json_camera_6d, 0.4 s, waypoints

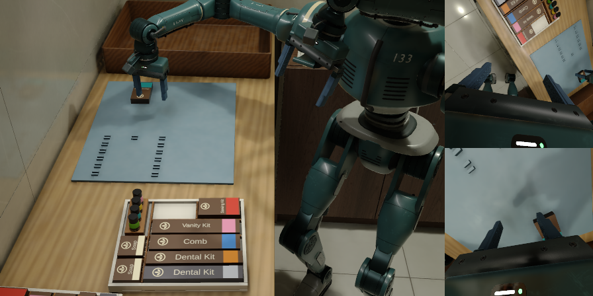R -212 -164 1621, 2 76 65, -95 -18 25, 72. L 166 -133 1144, -31 78 54, -66 -59 47, 110. Base. Camera 956, 0 -78 -62
{"right": {"position": [-0.212, -0.164, 1.621], "rotation": [-0.306, 0.620, -0.722, -0.952, -0.183, 0.246], "gripper": 0.072}, "left": {"position": [0.166, -0.133, 1.144], "rotation": [-0.684, 0.209, -0.699, -0.659, -0.588, 0.469], "gripper": 0.110}, "base": [0.000, 0.000, 0.000]}

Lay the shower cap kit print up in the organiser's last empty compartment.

{"right": {"position": [-0.259, -0.217, 1.705], "rotation": [-0.019, 0.625, -0.780, -1.000, -0.009, 0.016], "gripper": 0.072}, "left": {"position": [0.166, -0.133, 1.144], "rotation": [-0.684, 0.209, -0.699, -0.660, -0.587, 0.469], "gripper": 0.110}, "base": [0.000, 0.000, 0.000]}
